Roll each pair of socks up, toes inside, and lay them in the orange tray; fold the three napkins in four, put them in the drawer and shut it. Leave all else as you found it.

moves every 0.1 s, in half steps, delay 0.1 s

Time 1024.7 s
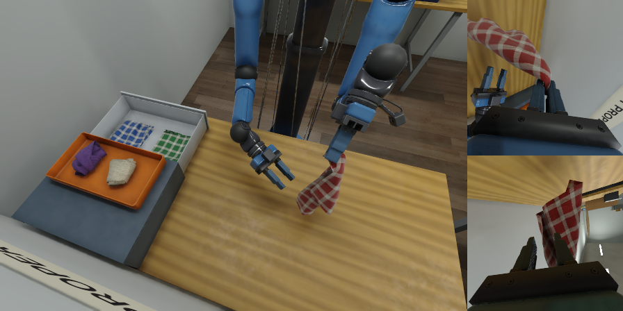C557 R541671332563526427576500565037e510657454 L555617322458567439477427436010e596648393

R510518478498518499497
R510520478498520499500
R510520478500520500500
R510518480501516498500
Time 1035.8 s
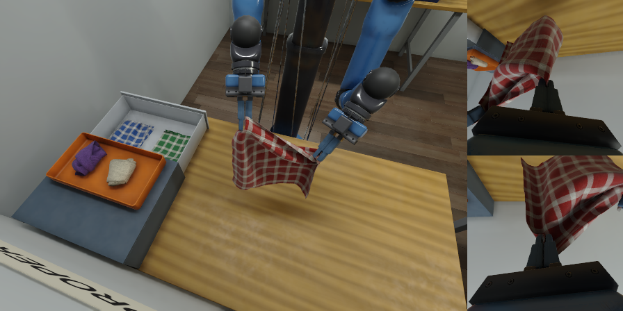C557 R505615345496566425600500495006e510647426 L554634333443566452565500424004e606655411

hold
hold
hold
hold
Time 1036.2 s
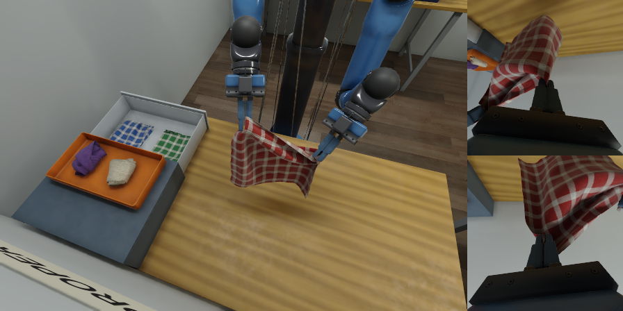C557 R505615345496566425600500495006e510647426 L554634333443567452565500424004e606655411

hold
hold
hold
hold
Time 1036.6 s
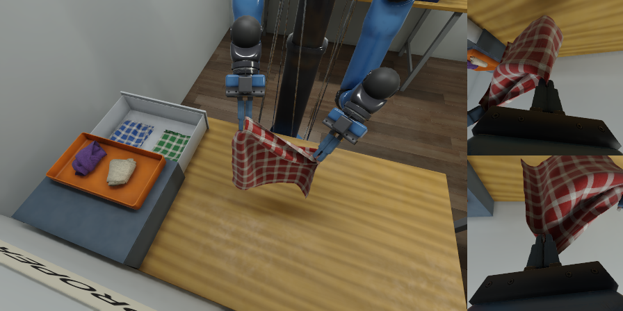C557 R505615345496566425600500495006e510647426 L554634333443567452565500424004e606655411

hold
hold
hold
hold
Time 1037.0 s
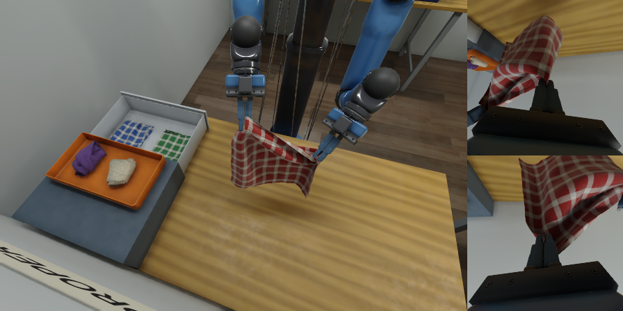C557 R505615345496566425600500495006e510647426 L554634333443567452565500424004e606655411

L500500500500500500500
hold
hold
hold
hold
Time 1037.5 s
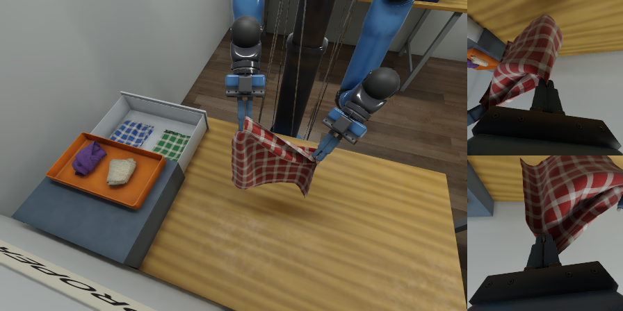C557 R505615345496566425600500495006e510647426 L554634333442566452565501424004e606656411

L504502499501500498509
L504502499499500496500
L502502499499498496510
L501502498
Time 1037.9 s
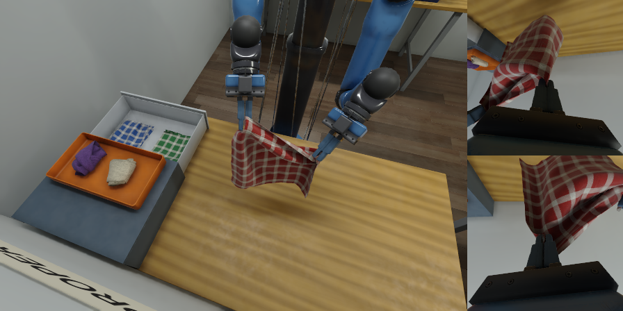C557 R505615345496566425600500495006e510647426 L554634333443566452565500424004e606655411

L498500499501500498519
L493496502
L494494505501500498509
L501490504
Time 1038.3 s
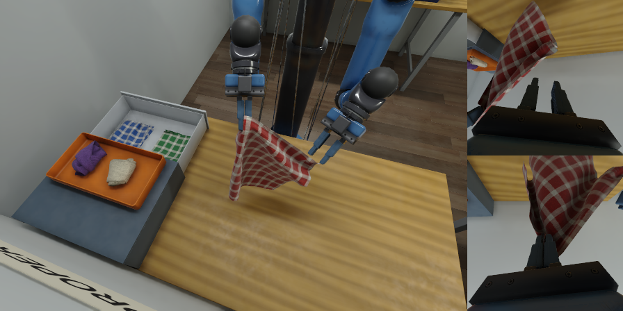C557 R505615345496566425600500495006e509647426 L553634333444567452565500424035e605655411

L510486507
L519482512
L524486517498500501500
L523496521497502503500
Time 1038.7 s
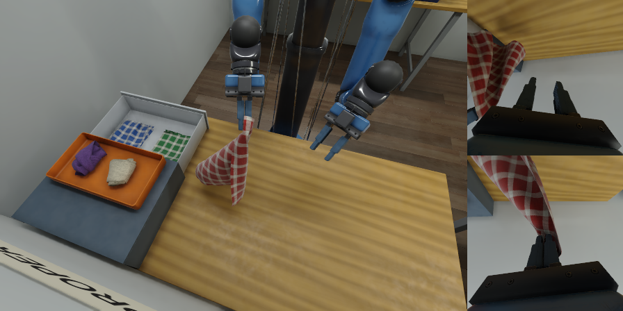C557 R505615345496566425600500495006e509647426 L556631335444567452565500424037e605655410

L518512526496504505500
L511530534497508510500
L507544540494510513500
L505550541492508512500
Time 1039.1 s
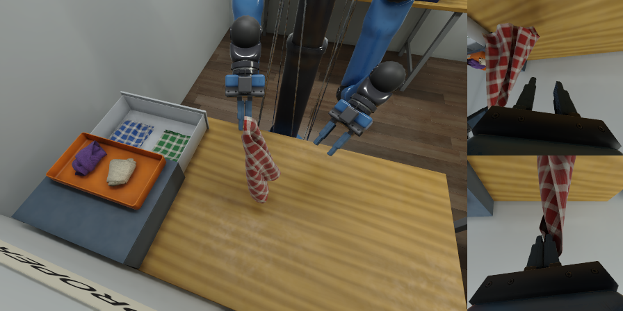C557 R505615345496566425600500495006e509647426 L559635342438563452562501421037e609657419

L500554542490504512500
L495556540489502509500
L490556537490502507500
L484556533491504508500
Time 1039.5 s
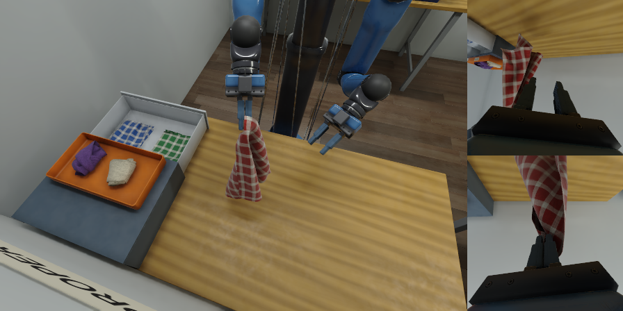C557 R505615345496566425600500495006e509647426 L559647351432554450559500419037e616657444

L480558532493506510497
L480560532493506510500
L481554530493504509500
L482548526496504507500
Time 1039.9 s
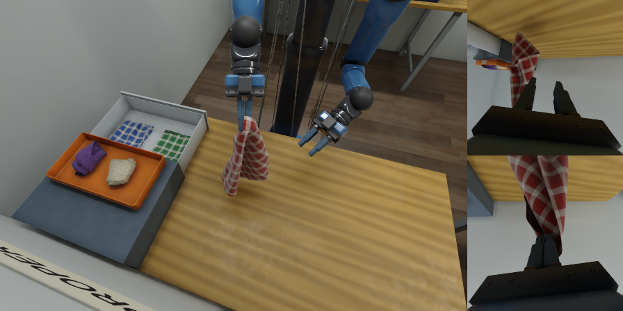C557 R505615345496566425600500495006e509647426 L555660357427546450556500417037e622653459

L486538521496504505500
L492524514496502505500
L495512509
hold
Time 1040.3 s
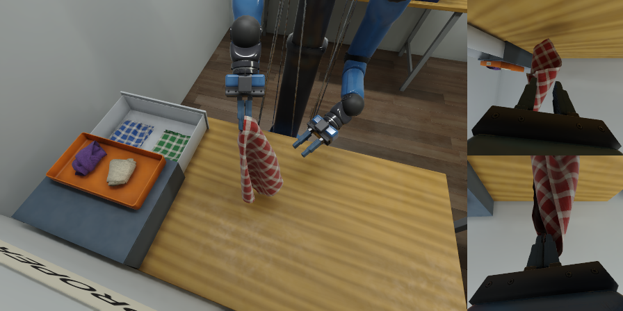C557 R505615345496566425600500495006e509647426 L552667362424541450555499416034e626651465

L500500500
hold
hold
hold
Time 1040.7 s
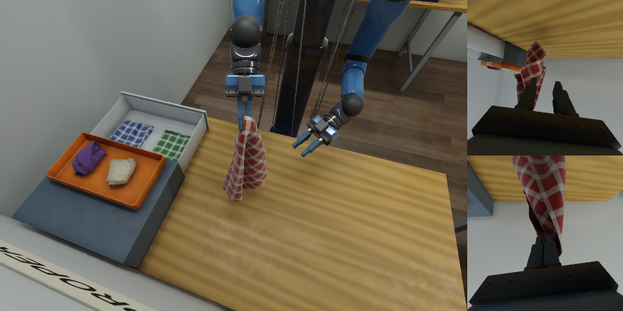C557 R505615345496566425600500495006e509647426 L552668362424541450554499416034e626650465

hold
hold
hold
hold
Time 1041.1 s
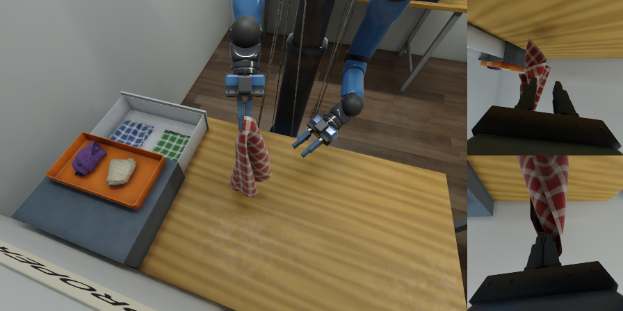C557 R505615345496566425600500495006e509647426 L552668362424541450554500416034e626650465

hold
hold
hold
hold
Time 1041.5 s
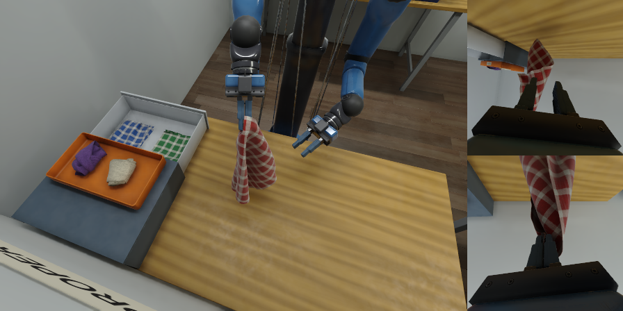C557 R505615345496566425600500495006e509647426 L552668362424541450554499416034e626650465

hold
hold
hold
hold
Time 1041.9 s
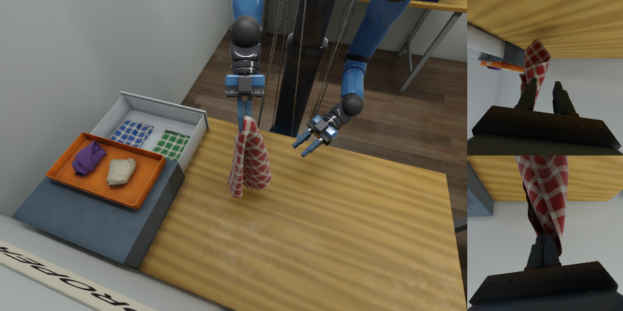C557 R505615345496566425600500495006e509647426 L552668362424541450554499416034e626650465

hold
hold
hold
hold
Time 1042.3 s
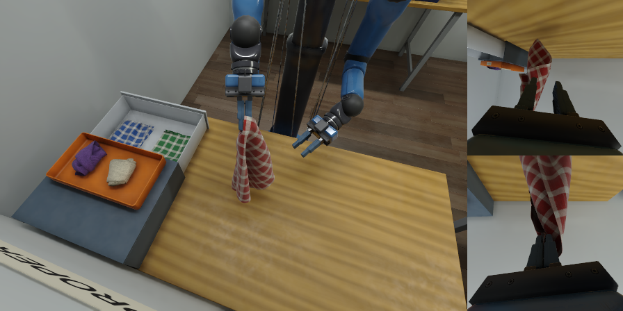C557 R505615345496566425600500495006e509647426 L552668362424541450554500416034e626650465

hold
hold
hold
hold
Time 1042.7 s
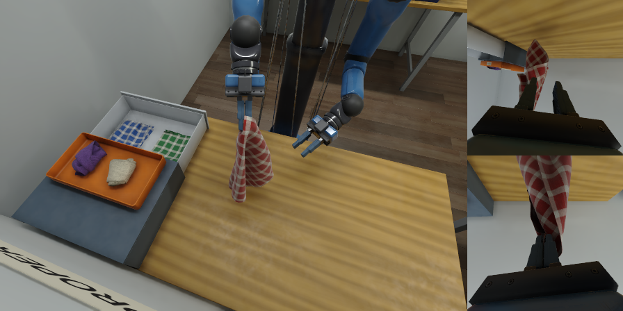C557 R505615345496566425600500495006e509647426 L552668362424541450554500416034e626650465

hold
hold
hold
hold
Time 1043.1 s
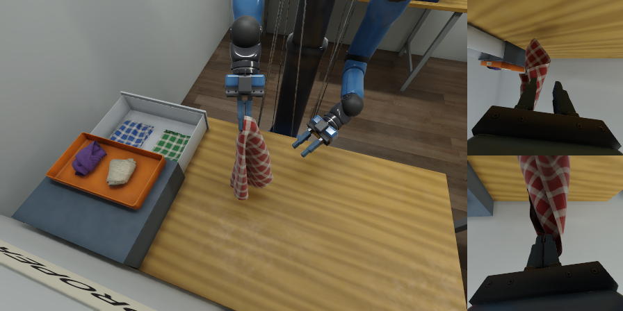C557 R505615345496566425600500495006e509647426 L552668362424541450554500416034e626650465

hold
hold
hold
hold
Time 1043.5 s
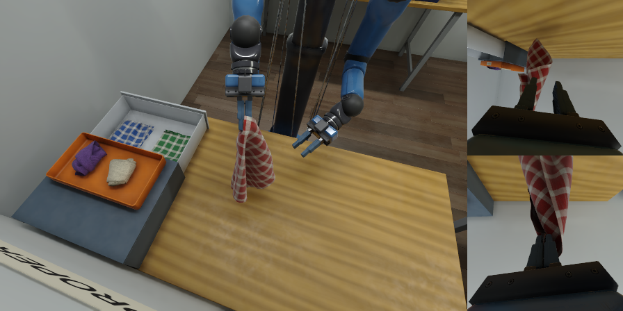C557 R505615345496566425600500495006e509647426 L552668362424541450554500416034e626650465

hold
hold
hold
hold
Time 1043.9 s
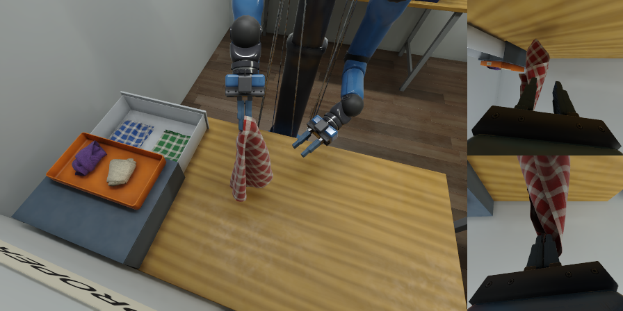C557 R505615345496566425600500495006e509647426 L552668362424541450554500416034e626650465

hold
hold
hold
hold
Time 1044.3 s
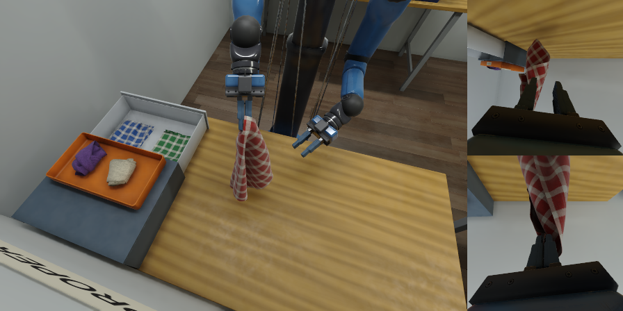C557 R505615345496566425600500495006e509647426 L552668362424541450554500416034e626650465

hold
hold
hold
hold
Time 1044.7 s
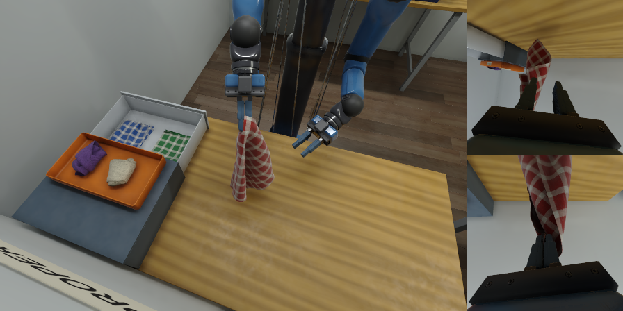C557 R505615345496566425600500495006e509647426 L552668362424541450554500416034e626650465

hold
hold
hold
hold
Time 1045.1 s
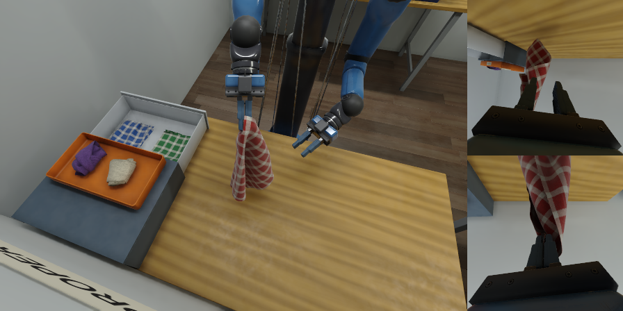C557 R505615345496566425600500495006e509647426 L552668362424541450554500416034e626650465

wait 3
R502500499501502498500 L502500501
R504500495501506498500 L504500499500498500500
R506500493500508500500 L507498498
R507500490499512502500 L509498498498496501500
R510500488500516500500 L509498498498494501500
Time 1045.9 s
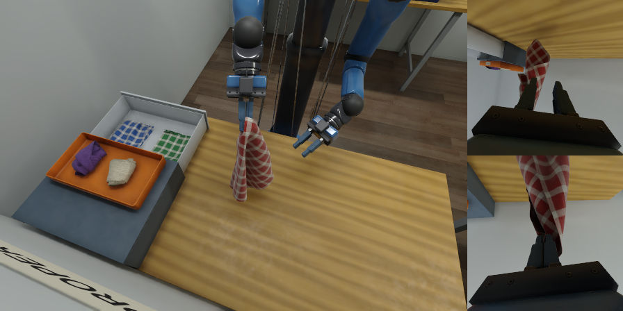C557 R506615344494566425600500492006e511647426 L553668361424541450555500417034e626650465

R512500487500518500500 L511498499499494502500
R513500483500520500500 L513498498499494502500
R514498481500522500500 L515498498497492503500
R516500480500524500500 L516496496497492503500
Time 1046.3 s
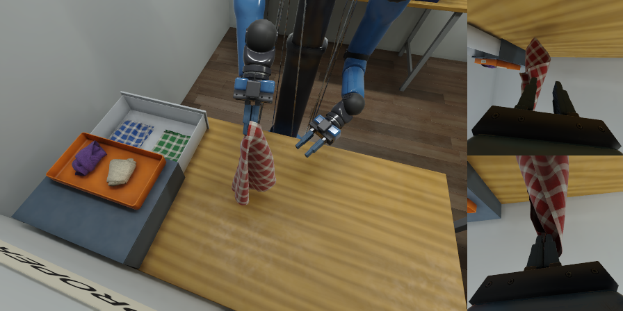C557 R508615340484566427598500478006e515646424 L555667361426540446559499419034e626649468

R516500480500524500500 L518498497498492501500
R516500480499524502500 L518498497498492501500
R516500480500522500500 L516498496497492503500
R516500482500522500500 L514496496497492503500
